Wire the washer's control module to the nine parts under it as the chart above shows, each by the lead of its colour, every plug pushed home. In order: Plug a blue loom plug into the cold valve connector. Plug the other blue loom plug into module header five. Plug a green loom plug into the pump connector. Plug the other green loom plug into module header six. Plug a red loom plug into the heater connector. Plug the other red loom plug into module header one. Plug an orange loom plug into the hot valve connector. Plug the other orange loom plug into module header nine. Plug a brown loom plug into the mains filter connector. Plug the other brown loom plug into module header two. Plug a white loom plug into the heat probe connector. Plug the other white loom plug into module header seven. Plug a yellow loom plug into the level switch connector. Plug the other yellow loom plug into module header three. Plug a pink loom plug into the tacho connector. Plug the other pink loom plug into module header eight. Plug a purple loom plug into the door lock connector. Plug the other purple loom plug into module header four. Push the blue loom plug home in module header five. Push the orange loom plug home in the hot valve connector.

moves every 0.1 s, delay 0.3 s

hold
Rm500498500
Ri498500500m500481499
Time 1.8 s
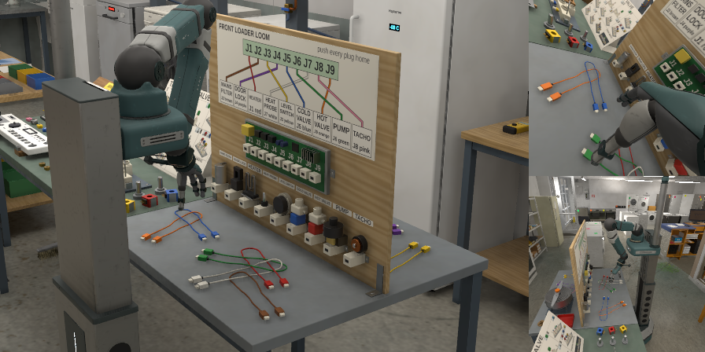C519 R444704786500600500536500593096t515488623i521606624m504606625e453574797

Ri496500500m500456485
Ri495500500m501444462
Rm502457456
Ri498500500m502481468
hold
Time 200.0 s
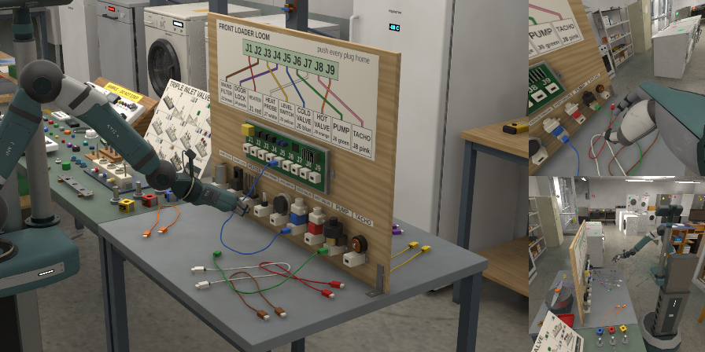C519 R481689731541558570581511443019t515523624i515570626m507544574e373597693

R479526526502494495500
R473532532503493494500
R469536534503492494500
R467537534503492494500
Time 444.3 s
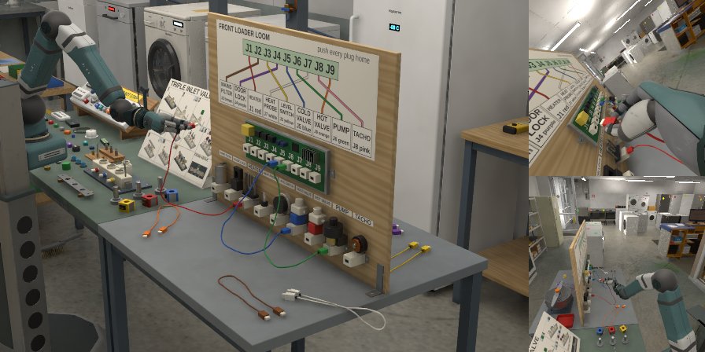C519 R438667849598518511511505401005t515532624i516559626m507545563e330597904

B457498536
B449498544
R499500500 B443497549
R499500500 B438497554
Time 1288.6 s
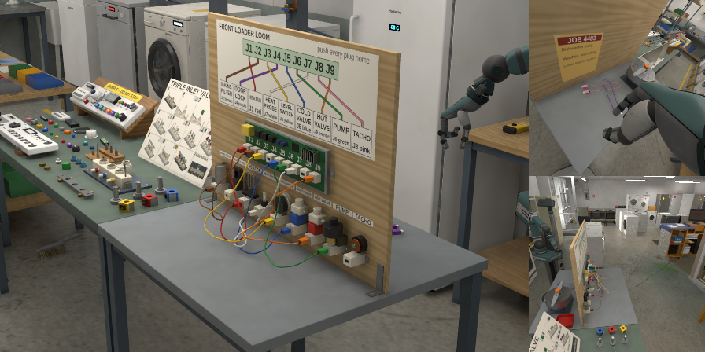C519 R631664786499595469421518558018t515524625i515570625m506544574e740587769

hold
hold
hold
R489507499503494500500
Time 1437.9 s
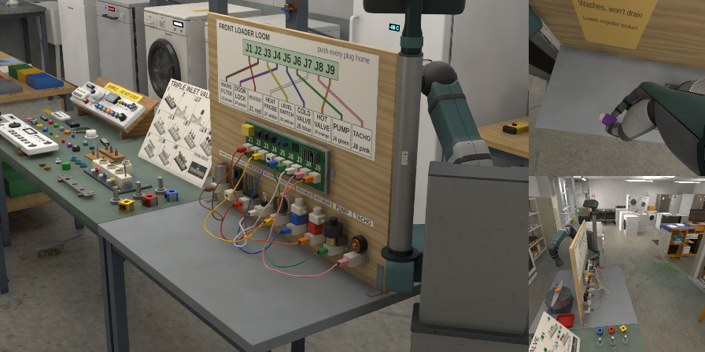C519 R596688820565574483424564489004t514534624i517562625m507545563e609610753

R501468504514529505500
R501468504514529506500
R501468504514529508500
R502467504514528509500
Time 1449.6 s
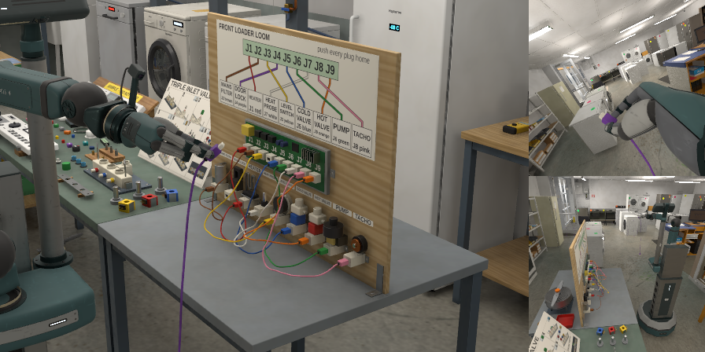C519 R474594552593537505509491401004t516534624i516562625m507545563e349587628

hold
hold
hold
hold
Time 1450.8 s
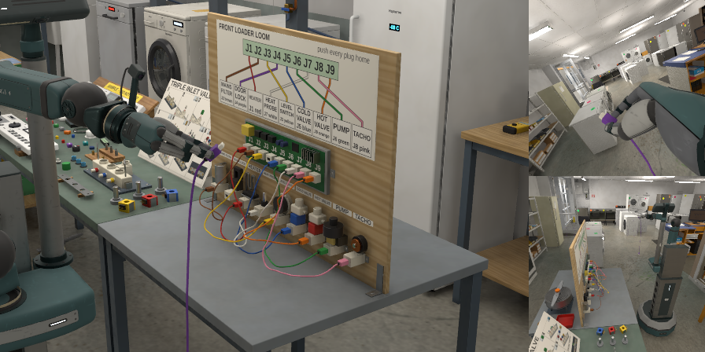C519 R474594552593537505509491401004t516534624i516562625m507545563e349587628

hold
hold
hold
hold
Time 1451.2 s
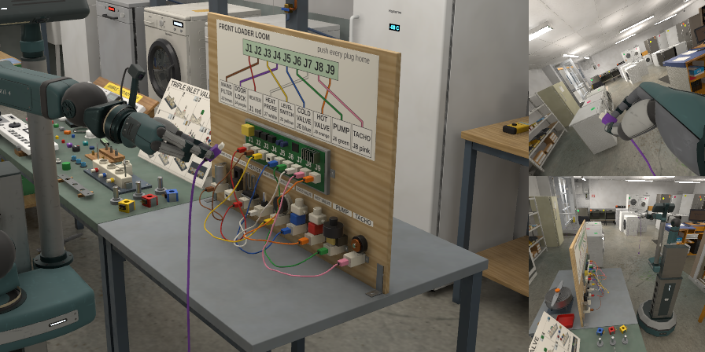C519 R474594552593537505509491401004t516534624i516562625m507545563e349587628

hold
hold
hold
hold
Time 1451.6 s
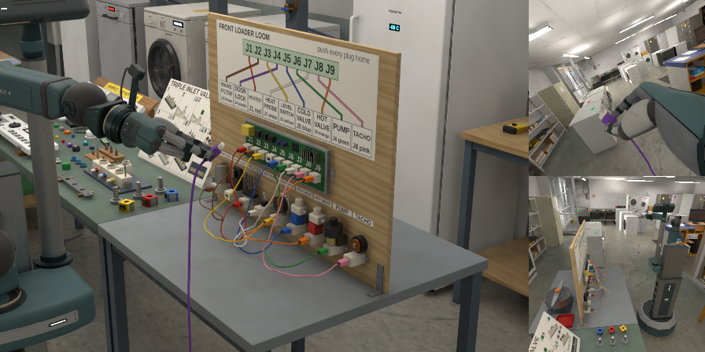C519 R474594552593537505509491401004t516534624i516562625m507545563e349587628

hold
hold
hold
hold
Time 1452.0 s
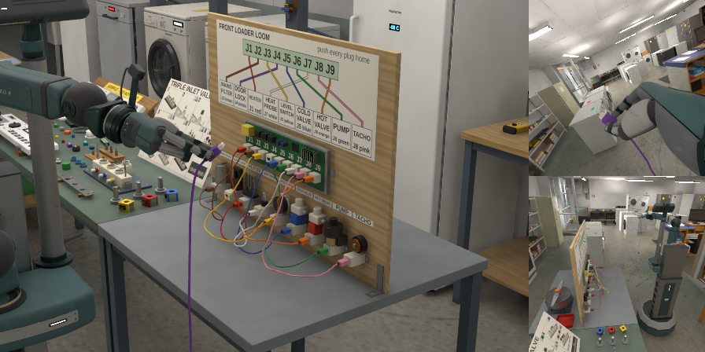C519 R474594552593537505509491401004t516534624i516562625m507545563e349587628

hold
hold
hold
hold
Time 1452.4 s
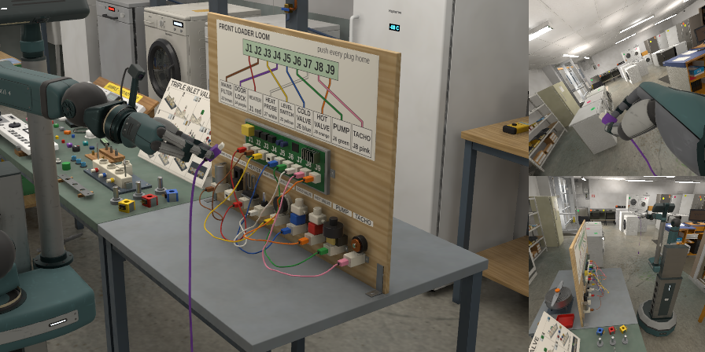C519 R474594552593537505509491401004t516534624i516562625m507545563e349587628

hold
hold
hold
hold
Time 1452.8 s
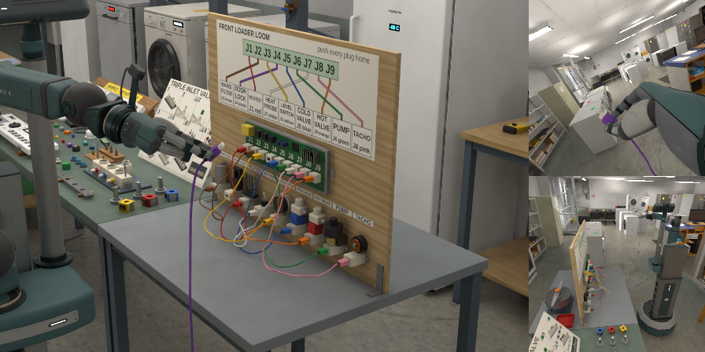C519 R474594552593537505509491401004t516534624i516562625m507545563e349587628

hold
B498500500
B494500499
B489500498
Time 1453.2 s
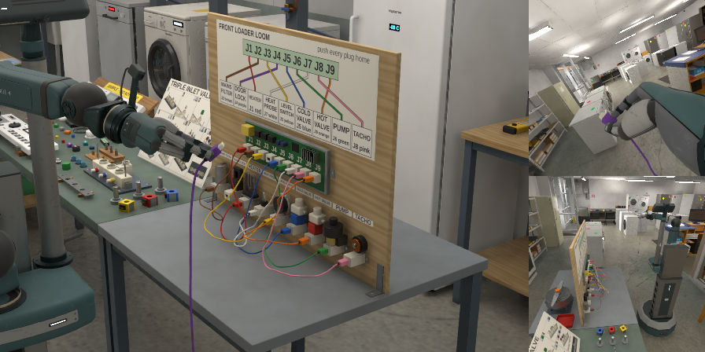C519 R474594552593537505509491401004t516534624i516562625m507545563e349587628

B484500497
B479500496
B475500496
B471500495
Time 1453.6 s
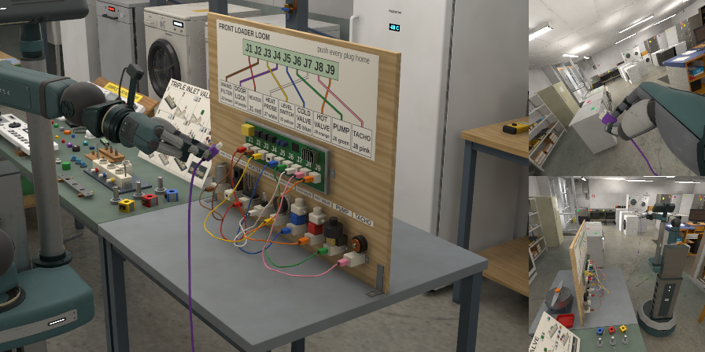C519 R473594553593537505509491401004t516534624i516562625m507545563e348587630

B467500494
Rt500515495 B462500493
B458500492
B455500491
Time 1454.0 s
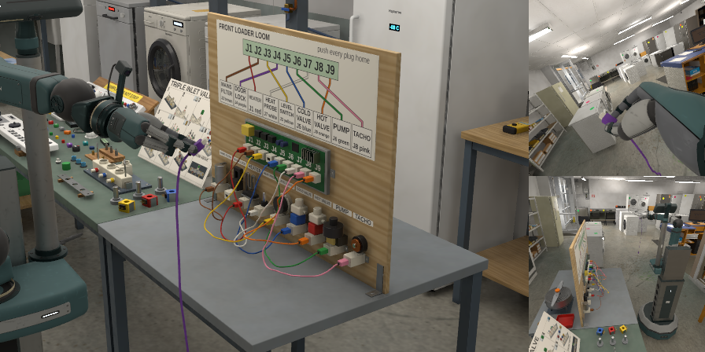C519 R466594561593537504508491401004t516534624i516562625m507545563e342587639

B452500490
Rt503515495 B448501490
B444501489
B441501490
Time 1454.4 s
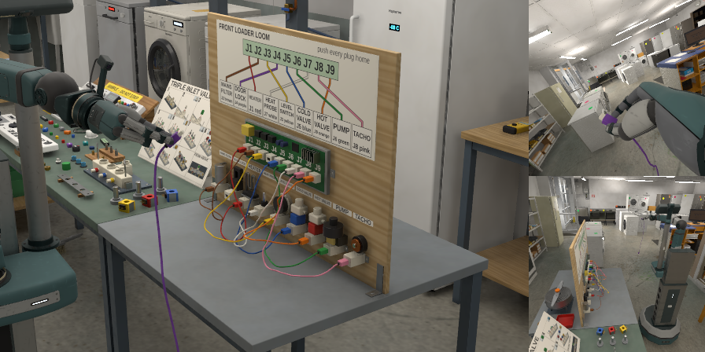C519 R456594572593537502506491401004t514534624i516562625m507545563e333587654

B439500490
B436501489
Rt504515495 B433501487
B432501487
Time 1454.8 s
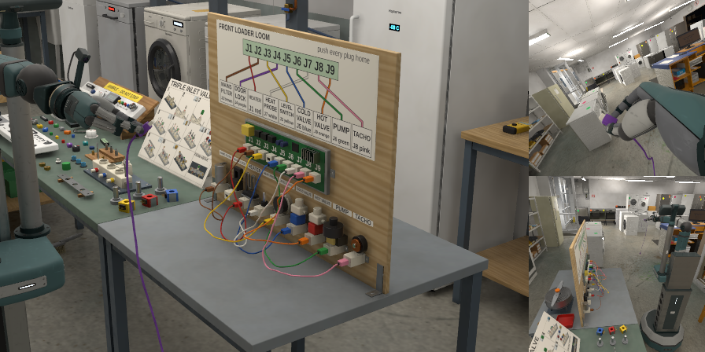C519 R442594588593537499502491400004t514534624i516561625m507545563e321587675

B430501488
B429501487
B427501487
B425501486
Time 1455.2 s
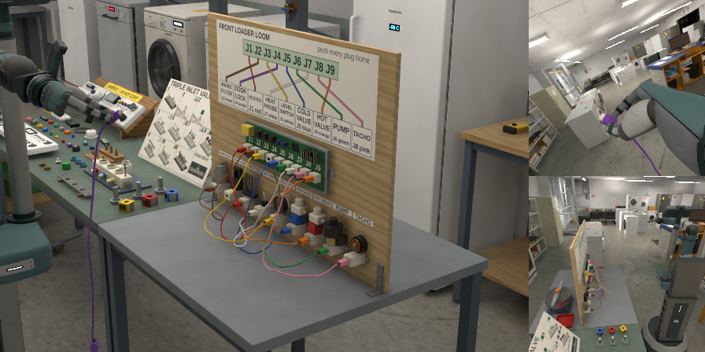C519 R423594611593537495498491400004t514534624i516561625m507545563e307587701

B425501486
B425501486
B425501486
B425501486
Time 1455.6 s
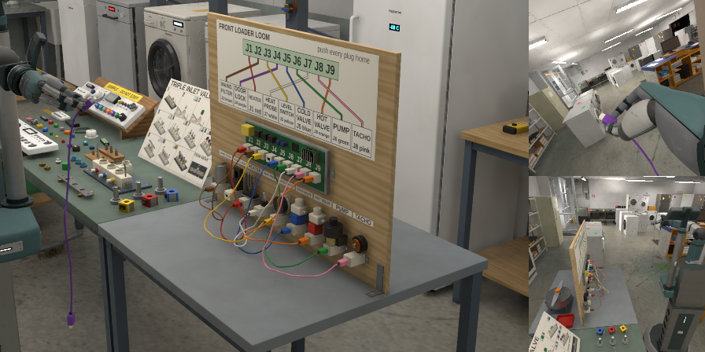C519 R408594632592537492495491401004t515534624i516561625m507545563e293587729

B426501486
B426501486
B427501487
B428501487
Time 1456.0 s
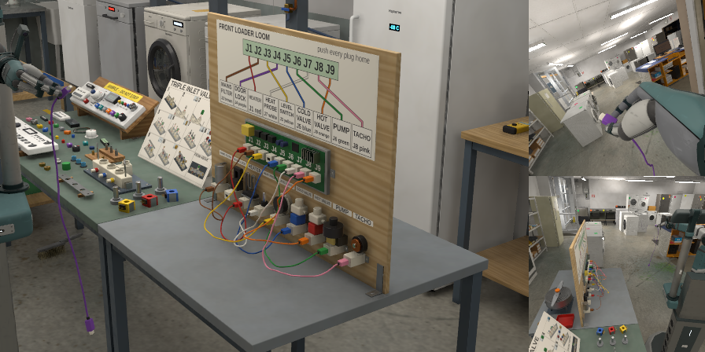C519 R390594658592537488490491401004t515534624i516561625m507545563e280587760

B430501487
Rt505515495 B432501488
B435501488
B436501488
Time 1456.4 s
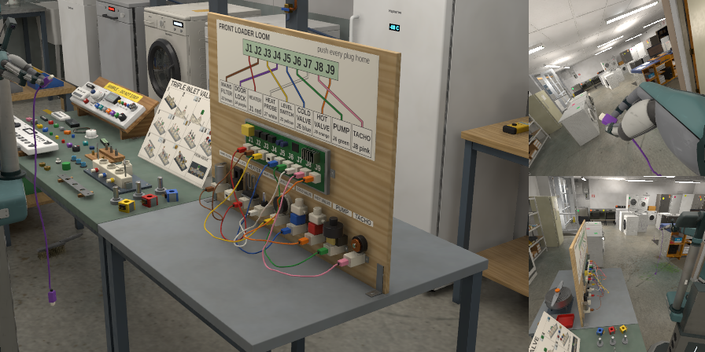C519 R373594687591537483486491401004t515534624i516561625m507545563e269587790

B439501489
B441501490
Rt501515495i502485495 B445500491
B448500491
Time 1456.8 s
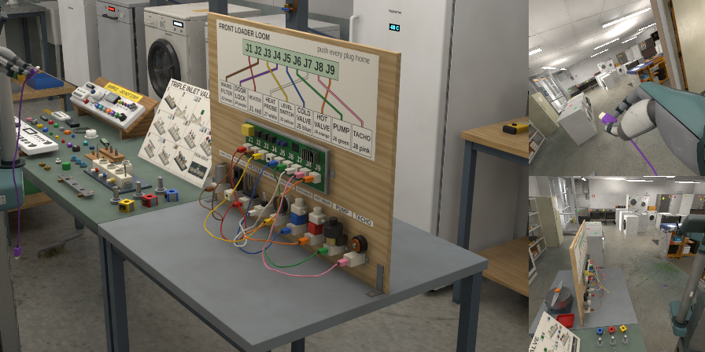C519 R359594710591537480482491402004t517533624i516561625m507545563e260587817

B452500490
B455501490
B459500492
B463500494
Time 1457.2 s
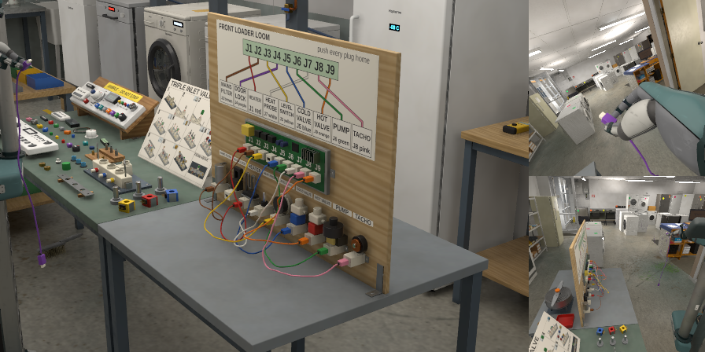C519 R349594731590537477479491403004t517533624i516561625m507545563e253587841

B468500494
B472500494
B476500495
B480500496
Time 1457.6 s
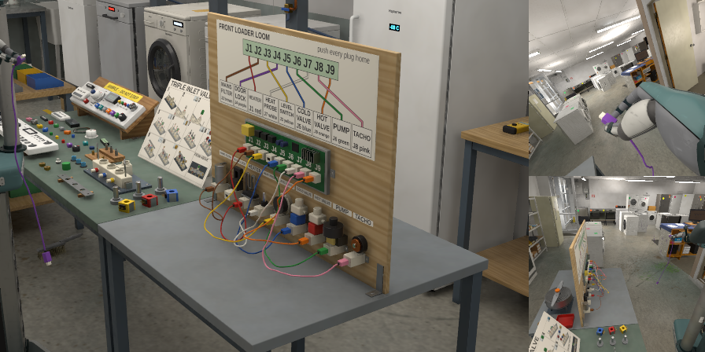C519 R342594747589537475477491403004t516534624i516561625m507545563e248587858

B484500497
B489500498
B494500498
hold
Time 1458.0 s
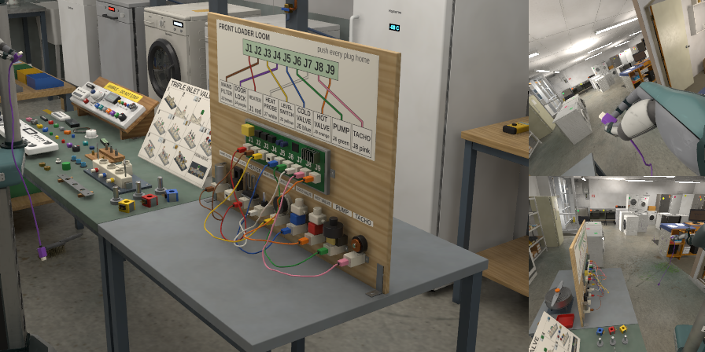C519 R338594755589537474475491404004t516534624i516561625m507545563e246587869

hold
hold
hold
Rt500515495
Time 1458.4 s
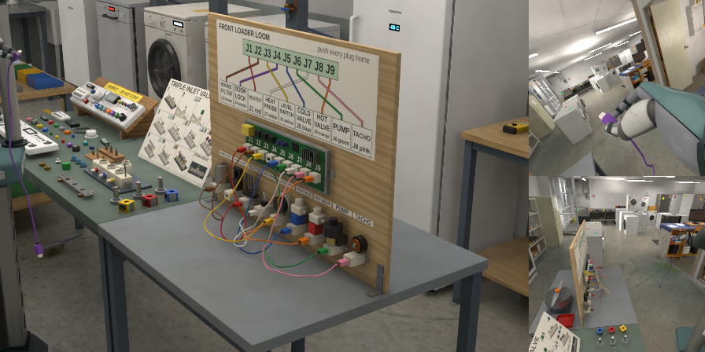C519 R336594758589537473475491404004t516534624i516561625m507545563e245587872

hold
hold
hold
hold
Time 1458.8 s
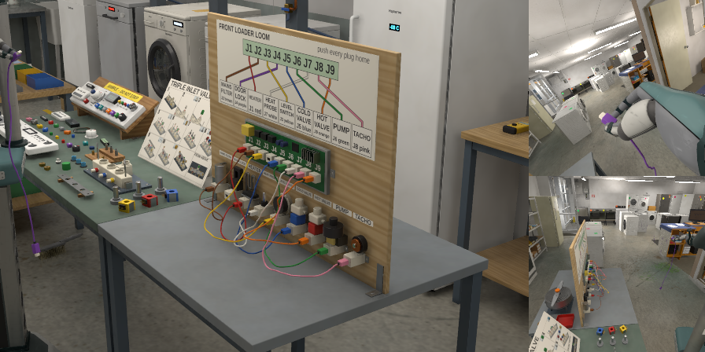C519 R336594758589537473475491404004t516534624i516561625m507545563e245587872

hold
hold
hold
hold
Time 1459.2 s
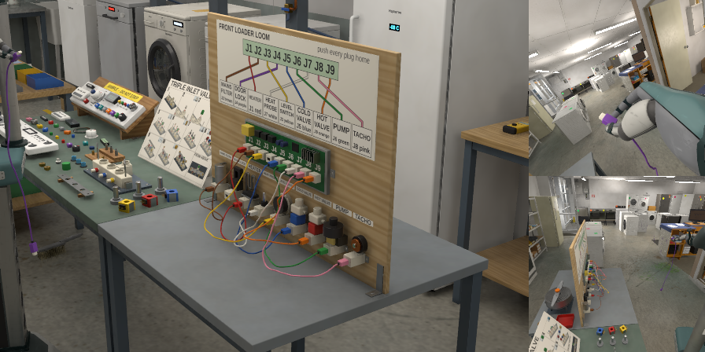C519 R336594758589537473475491404004t514534624i516562625m507545563e245587872

hold
Rt503515495
hold
hold
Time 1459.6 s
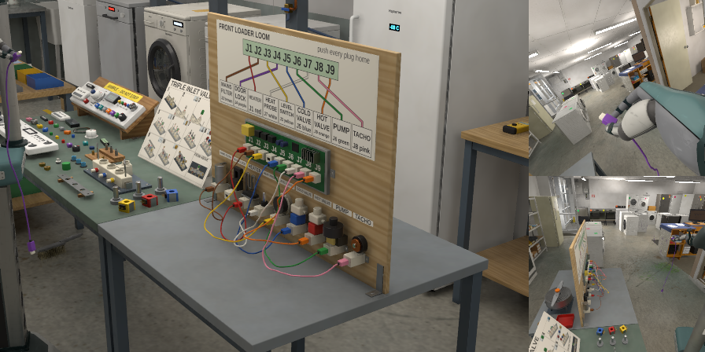C519 R336594758589537473475491404004t514534624i516562625m507545563e245587872

hold
hold
hold
hold
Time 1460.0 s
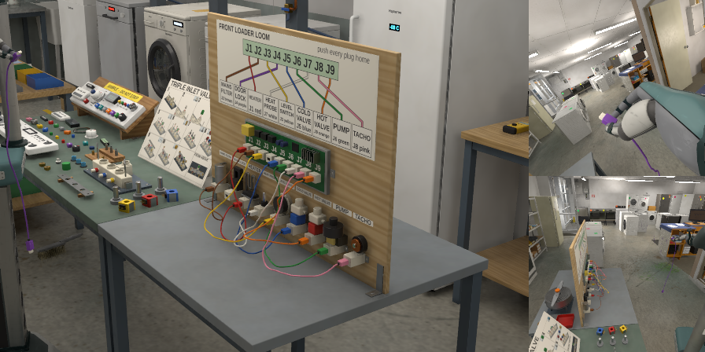C519 R336594758589537473475491404004t515534624i516562625m507545563e245587872

hold
hold
hold
hold
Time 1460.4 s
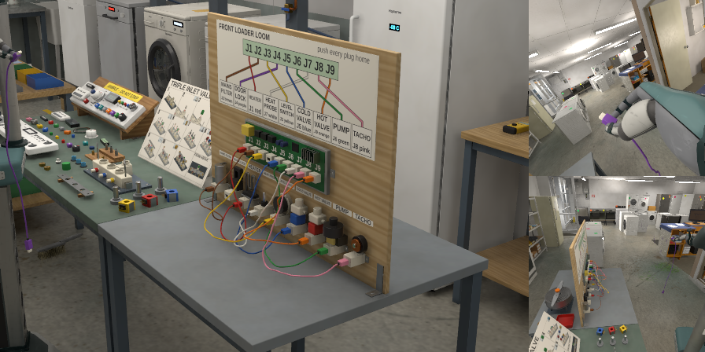C519 R336594758589537473475491404004t515534624i516562625m507545563e245587872

hold
hold
hold
hold
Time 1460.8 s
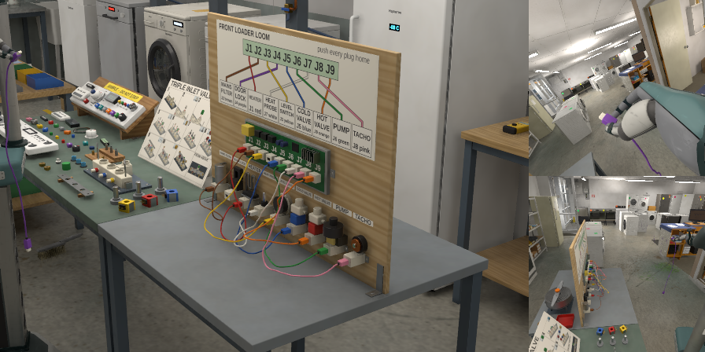C519 R336594758589537473475491404004t515534624i516562625m507545563e245587872

hold
hold
hold
hold
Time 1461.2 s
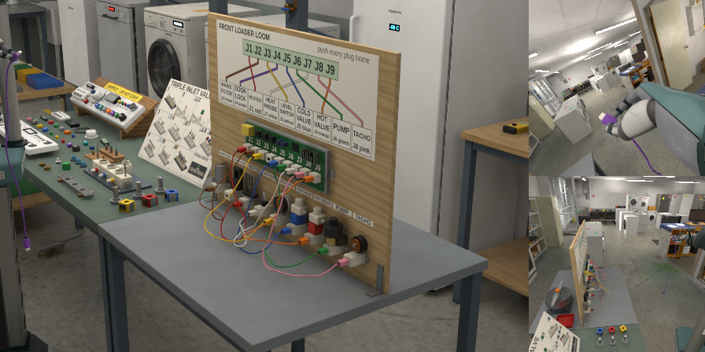C519 R336594758589537473475491404004t515534624i516562625m507545563e245587872

hold
hold
hold
hold
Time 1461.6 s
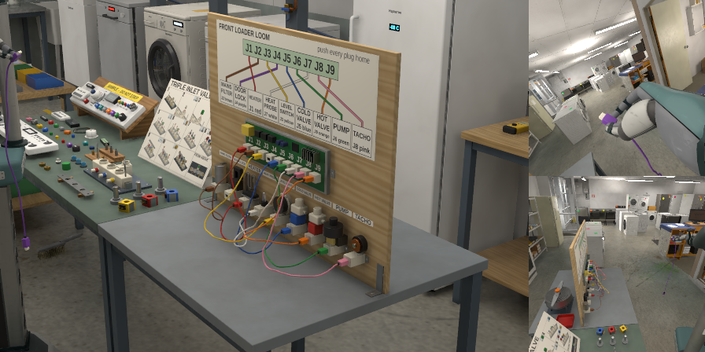C519 R336594758589537473475491404004t515534624i516562625m507545563e245587872

hold
hold
hold
hold
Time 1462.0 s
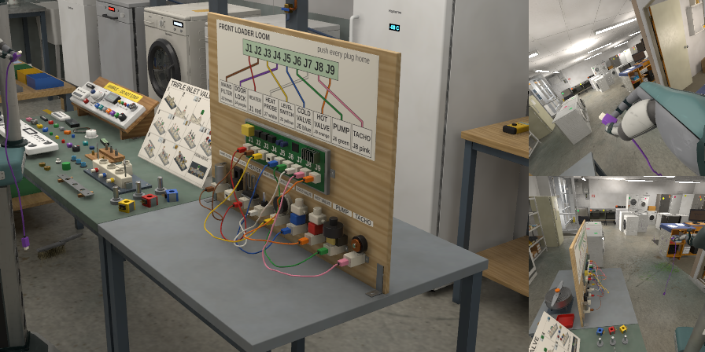C519 R336594758589537473475491404004t515534624i516562625m507545563e245587872

hold
hold
Rt504515495
hold
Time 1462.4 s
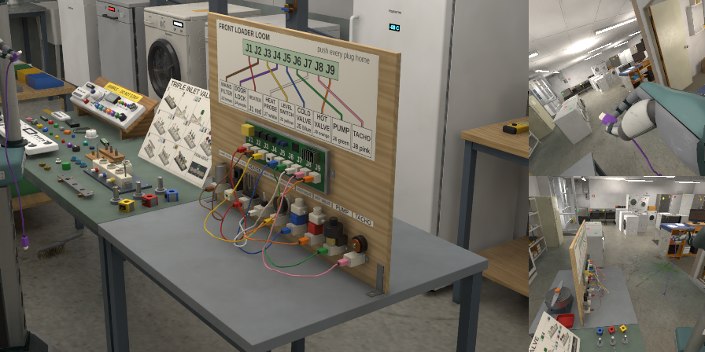C519 R336594758589537473475491404004t515534624i516562625m507545563e245587872

hold
hold
hold
hold
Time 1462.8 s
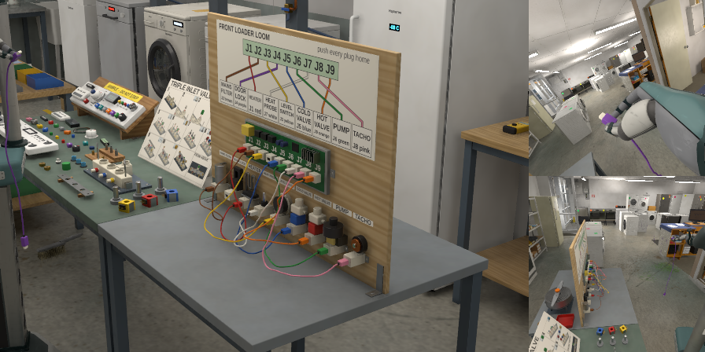C519 R336594758589537473475491404004t516534624i516562625m507545563e245587872

hold
hold
hold
hold
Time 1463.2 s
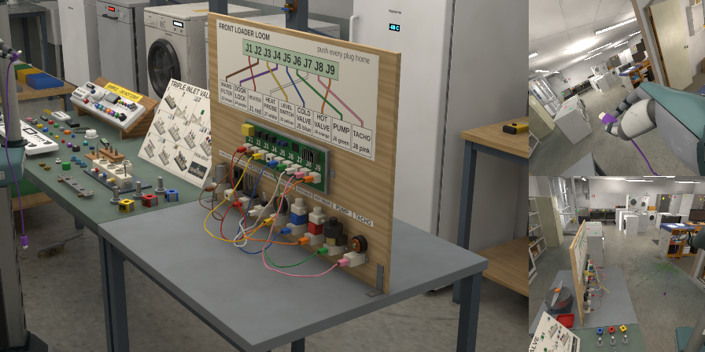C519 R336594758589537473475491404004t516534624i516562625m507545563e245587872

hold
hold
Rt501515495
R503500502500499500500
